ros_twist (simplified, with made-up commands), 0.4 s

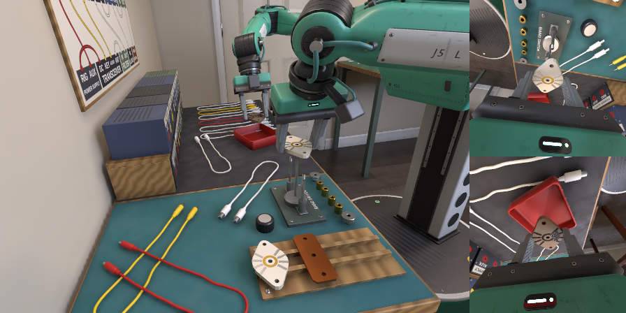R 568 -222 86, 10 37 -92, -96 29 1, 55. L 666 117 144, -11 -35 -93, 96 -29 -1, 55. Base. Camera 956 490 359, -35 -82 -46, -90 43 -7

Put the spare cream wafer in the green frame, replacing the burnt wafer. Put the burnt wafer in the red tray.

right_twist: {linear: {x: 0.000, y: -0.003, z: -0.036}, angular: {x: 0.00, y: 0.00, z: 0.00}}
right_gripper: {position: 0.045}
left_twist: {linear: {x: 0.001, y: 0.000, z: -0.001}, angular: {x: 0.00, y: 0.00, z: 0.00}}
left_gripper: {position: 0.045}
cmd_vel: {linear: {x: 0.000, y: 0.000}, angular: {z: 0.000}}
